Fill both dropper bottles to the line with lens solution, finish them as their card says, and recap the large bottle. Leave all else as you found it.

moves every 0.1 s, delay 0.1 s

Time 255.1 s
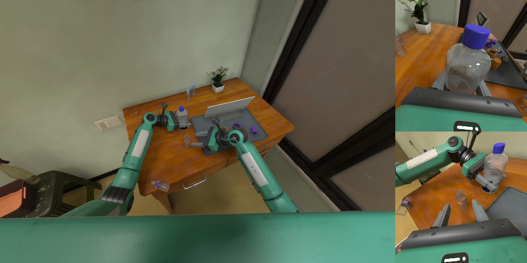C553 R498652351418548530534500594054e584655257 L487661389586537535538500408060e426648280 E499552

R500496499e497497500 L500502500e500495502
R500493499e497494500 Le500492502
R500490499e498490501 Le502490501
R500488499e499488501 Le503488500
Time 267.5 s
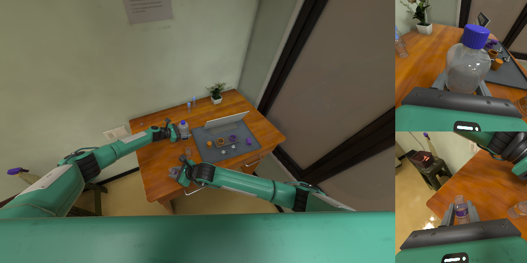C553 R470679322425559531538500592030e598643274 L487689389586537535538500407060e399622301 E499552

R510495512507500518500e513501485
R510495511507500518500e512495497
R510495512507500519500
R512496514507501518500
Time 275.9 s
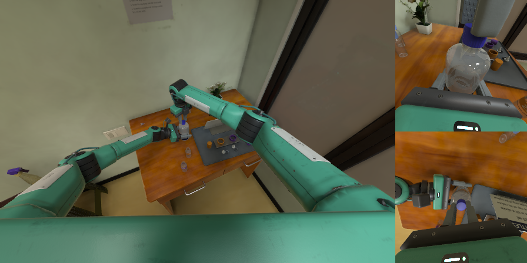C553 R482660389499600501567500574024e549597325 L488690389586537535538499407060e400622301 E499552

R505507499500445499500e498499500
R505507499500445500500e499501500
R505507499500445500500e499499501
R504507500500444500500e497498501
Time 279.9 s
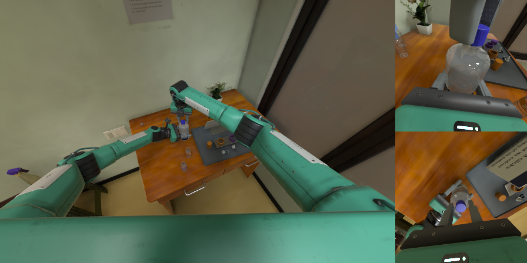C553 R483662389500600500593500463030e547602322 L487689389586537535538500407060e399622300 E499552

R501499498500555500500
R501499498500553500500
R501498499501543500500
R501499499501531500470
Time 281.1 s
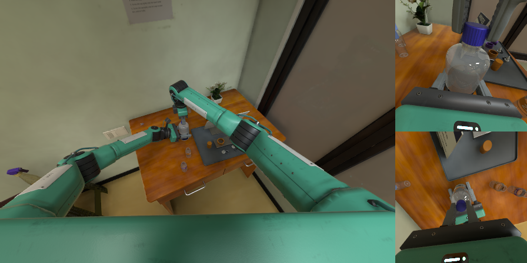C553 R483662389501600500517500402025e545605320 L487689389586537535538499407060e399622300 E499552

R501499499500462501500
R501499499500451501500
R502499498500446500500
R501499498499445500500e498494502
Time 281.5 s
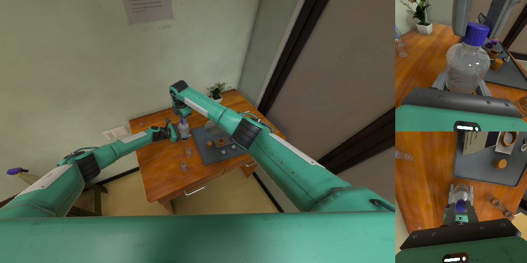C553 R483661389500600500567500426025e546603321 L487689389586537535538499407060e399622301 E499552

R501499498499445500500
R502499498499446500500 L500498499502500501500
R502499499499446499500
R502499499499445499500
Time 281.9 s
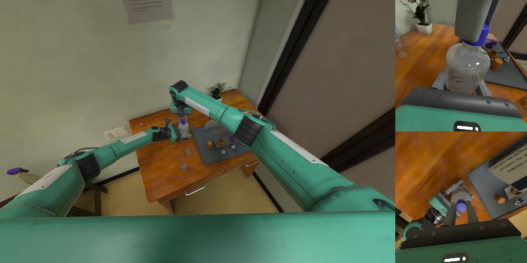C553 R482661389499600501599501510025e548600323 L488689389586537535538500407060e399622300 E499552

R502499499500445499500
R503499499500445499500
R503499499500446499500
R503499500500446499500e495496501
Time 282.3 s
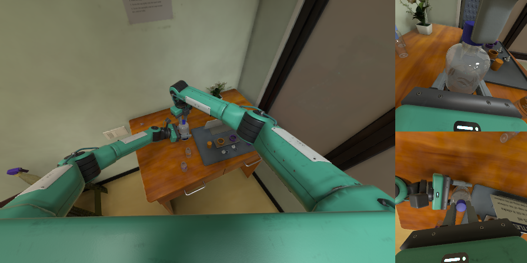C553 R482661389499600500567500575025e549598324 L488689389586537535538500407060e399622300 E499552

R503499500500445499500
R502499499500445499500
R502499499500446499500
R502499500500446500500
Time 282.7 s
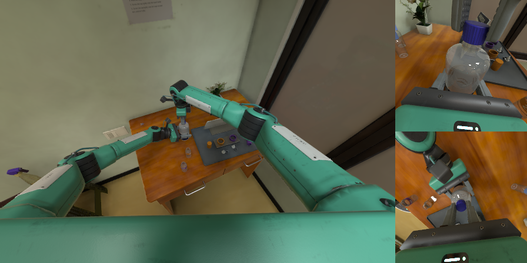C553 R482661389499600500479500598025e550595325 L488689389586537535538500407060e399622301 E499552

R503500500500445500500
R503500499500445499500
R502500499500445499500
R502500500500445499500
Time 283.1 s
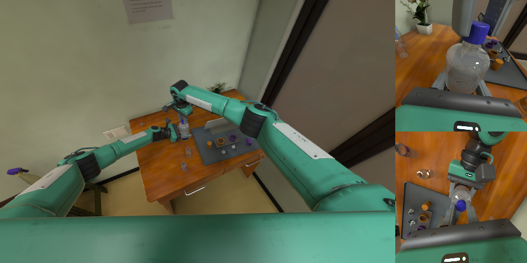C553 R482661389499600500413499550025e551592326 L487689389586537535538500407060e399622301 E499552

R502500500500445499500e492498500
R503500499500447499500
R503500499500457499500
R502500500500470499500
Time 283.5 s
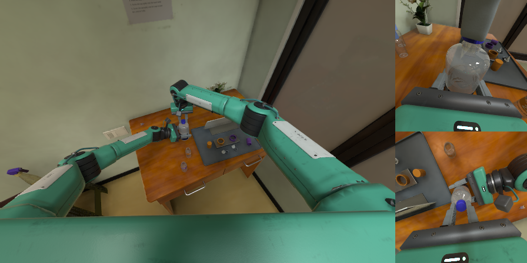C553 R482661389499600500402499480025e551591327 L487689389586537535538500407060e399622301 E499552

R501499500500484499500
R501498499
R501497499
R501496499501500500500
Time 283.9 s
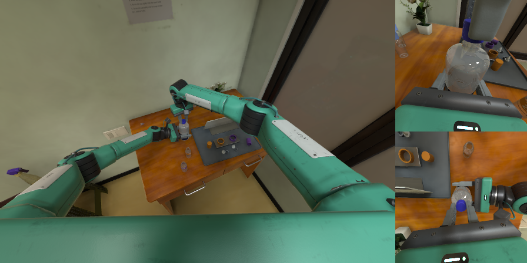C553 R483661389500600499412500453024e550590327 L487689389586537535538500407060e399622300 E499552

hold
hold
R501498499
hold
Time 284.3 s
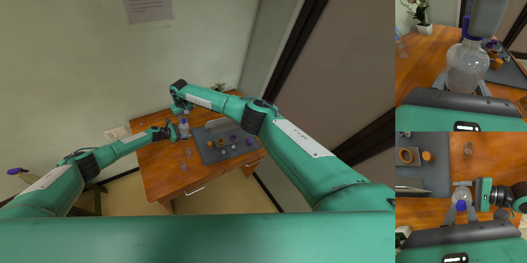C553 R483660389500600500412500453024e550590327 L487689389586537535538500407060e399622300 E499552

hold
hold
R501492499
R502487498500502500500
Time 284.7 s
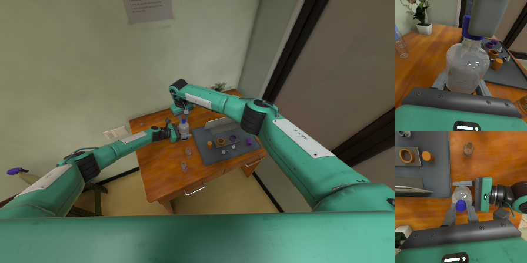C553 R483660389500600500412500453024e551589327 L487689389586537535538500407060e399622300 E499552

R509491492500511500500
R517499484500522500500
R526511477500534500500
R530522472500543501500e540526491
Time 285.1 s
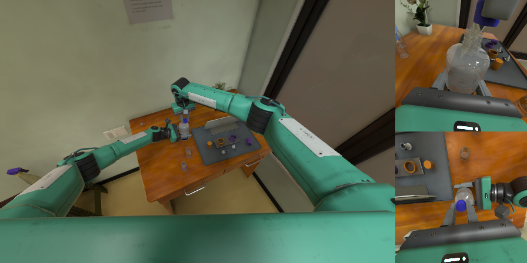C553 R486657386500600500405500469024e558590328 L487689389586537535538501407060e399623300 E499552

R532526470500546501500e540530487
R533526470500547500500
R532526470500547500500
R532526470500546500500
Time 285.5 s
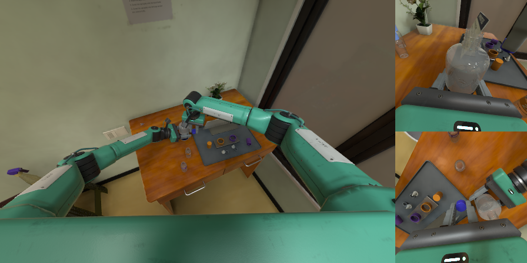C553 R501669372500600500410500544024e580604320 L487690389586537535538501407060e399623300 E499552

R532525470500546500500
R532525470500547500500e531527475
R531526470500547500500
R530526472500544500500
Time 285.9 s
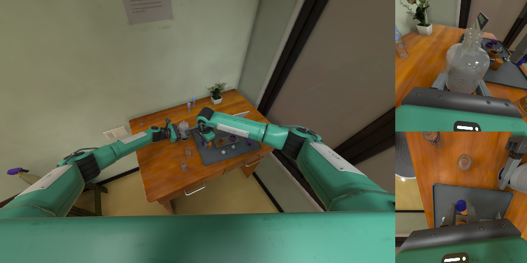C553 R513679360499600500453499588024e592612312 L487689389586537535538501407060e399623300 E499552

R522526479500533500500
R513526487500520500500
R505522494500509499500
R501515498
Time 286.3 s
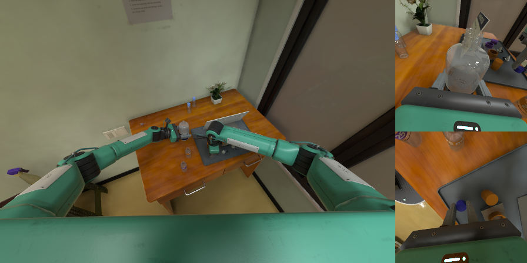C553 R523693351500600500503500600024e599621302 L487689389586537535538501407060e398622301 E499552

R499508500
R500504499
hold
hold
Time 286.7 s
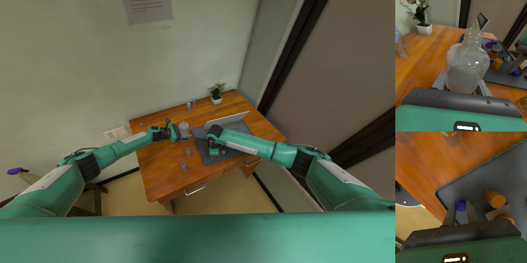C553 R523695351500600500503500600025e599622302 L487689389586537535538501407060e399623301 E499552

R500504499 L500499499499500500500
Le505506497
Le508514491
Le509517489
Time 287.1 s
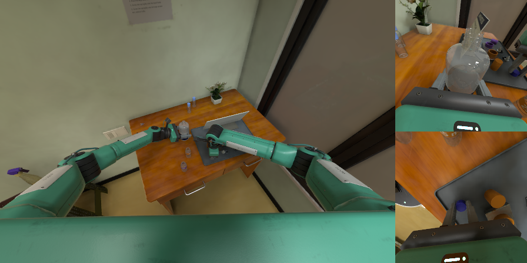C553 R523695351500600500503500600025e599622302 L487690389586538535538500407060e399624300 E499552

L500500499e510517489
Le513518488
Le515518488
L500500499e516517488
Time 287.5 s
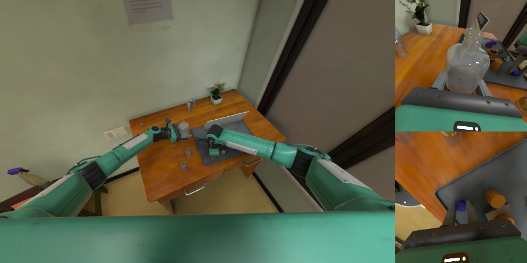C552 R523696351500600500503500600025e599622302 L487689389586537535538500407060e404633293 E499552

Le518517489
L500500498499500500500e520517489
L501500498e522516490
Le524514491
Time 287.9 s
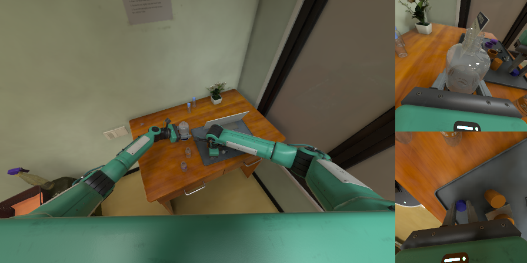C552 R523696351500600500503500600025e599622302 L487689389586537535538500407060e409639289 E499552

L501500499e526513491
L501500499e528512492
Le529511493
L501501499e525507496
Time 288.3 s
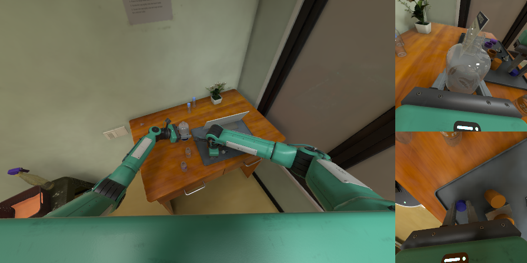C552 R523696351500600500503500600025e599622302 L487689390586538535538500407060e423646283 E499552

Le513503500
hold
hold
R500504499500500501516 L500494499
